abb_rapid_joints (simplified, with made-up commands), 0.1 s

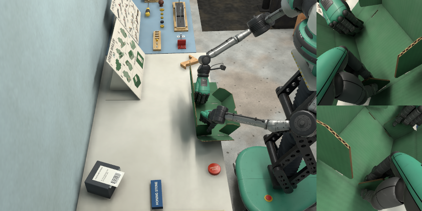R joints 35 27 -54 62 84 -54 -86, 471 -111 818, 14 1 -99, -2 100 0, 0, tips 15 38 124, 21 50 125, 4 52 124, -12 51 122, -29 50 109. L joints 31 33 -51 77 76 -51 -74, 466 110 852, 20 1 -98, -5 100 0, 0, tips 15 -37 124, 17 -50 125, 6 -45 62, -10 -43 56, -22 -42 51. Torso joints 423. Base. Camera 661 1236 2085, 2 -72 -69, -100 0 -4
T_ROB_R: MoveAbsJ [34.8,27.0,-53.6,62.0,83.9,-54.5,-85.9], v10, fine, tool0;
T_ROB_R: g_MoveTo 0.0;
T_ROB_R: Set_thumb [15.4,37.8,123.9];
T_ROB_R: Set_index [20.7,50.4,125.1];
T_ROB_R: Set_middle [4.1,51.6,124.0];
T_ROB_R: Set_ring [-12.5,50.7,122.1];
T_ROB_R: Set_little [-28.6,50.1,109.4];
T_ROB_L: MoveAbsJ [30.6,32.9,-51.0,76.7,76.3,-51.3,-74.0], v10, fine, tool0;
T_ROB_L: g_MoveTo 0.0;
T_ROB_L: Set_thumb [15.3,-37.4,123.6];
T_ROB_L: Set_index [16.9,-49.7,125.1];
T_ROB_L: Set_middle [6.1,-45.3,62.4];
T_ROB_L: Set_ring [-10.3,-43.2,56.1];
T_ROB_L: Set_little [-21.9,-41.7,50.7];
Set_torso [423.0];
Set_base [0.0,0.0,0.0];

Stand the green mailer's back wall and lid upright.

T_ROB_R: MoveAbsJ [33.9,28.0,-53.8,63.8,83.0,-53.6,-84.0], v80, fine, tool0;
T_ROB_R: Set_thumb [17.6,56.2,116.6];
T_ROB_R: Set_index [19.9,40.4,120.7];
T_ROB_R: Set_middle [4.3,49.9,122.6];
T_ROB_R: Set_ring [-12.1,47.3,120.2];
T_ROB_R: Set_little [-27.8,48.5,108.7];
T_ROB_L: MoveAbsJ [30.7,32.7,-51.2,76.4,76.4,-51.8,-74.3], v30, fine, tool0;
T_ROB_L: g_MoveTo 0.5;
T_ROB_L: Set_thumb [19.7,-54.1,117.7];
T_ROB_L: Set_index [19.8,-34.9,119.1];
T_ROB_L: Set_middle [6.1,-44.4,63.0];
T_ROB_L: Set_ring [-10.6,-42.7,55.7];
T_ROB_L: Set_little [-21.6,-41.7,50.6];
